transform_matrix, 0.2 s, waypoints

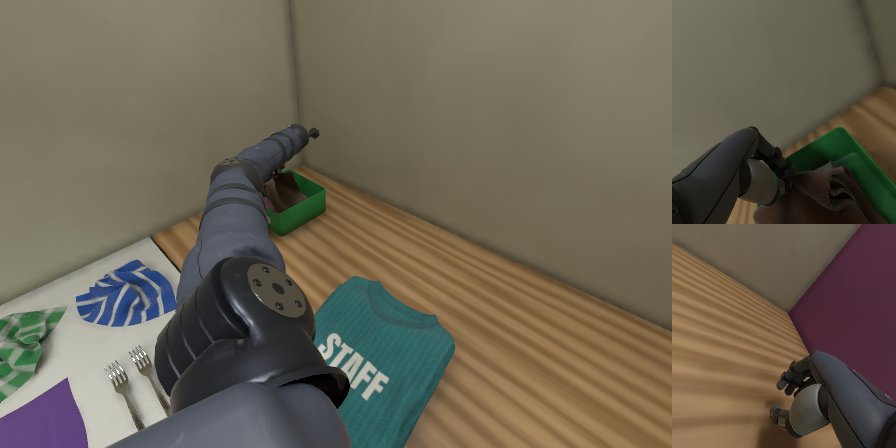R 420 -320 73, 26 -4 -97, 96 -13 26, 22, tips 15 28 124, 21 65 125, 4 65 125, -12 66 122, -28 68 110. L 278 922 151, -9 19 -98, 40 -89 -21, 0, tips 8 -36 124, 22 -48 125, 3 -53 127, -12 -47 121, -28 -49 109. Base. Head 63 39. Camera 89 77 601, 35 69 -63, 89 -45 0
right matrix: 0.134 0.957 0.257 0.420 0.991 -0.129 -0.035 -0.320 -0.001 0.260 -0.966 0.073; gripper: 0.022; thumb: 0.015 0.028 0.124; index: 0.021 0.065 0.125; middle: 0.004 0.065 0.125; ring: -0.012 0.066 0.122; little: -0.028 0.068 0.110
left matrix: 0.912 0.400 -0.085 0.278 0.409 -0.892 0.194 0.922 0.002 -0.212 -0.977 0.151; gripper: 0.000; thumb: 0.008 -0.036 0.124; index: 0.022 -0.048 0.125; middle: 0.003 -0.053 0.127; ring: -0.012 -0.047 0.121; little: -0.028 -0.049 0.109
base: 0.000 0.000 0.000
head: 1.101 0.682

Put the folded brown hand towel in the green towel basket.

right matrix: 0.134 0.957 0.257 0.420 0.991 -0.129 -0.035 -0.320 0.000 0.260 -0.966 0.073; thumb: 0.015 0.027 0.124; index: 0.021 0.066 0.125; ring: -0.012 0.066 0.121
left matrix: 0.907 0.411 -0.092 0.277 0.421 -0.884 0.204 0.924 0.003 -0.224 -0.975 0.148; thumb: 0.017 -0.055 0.118; index: 0.019 -0.039 0.122; middle: 0.004 -0.046 0.123; ring: -0.012 -0.046 0.121
head: 1.099 0.682
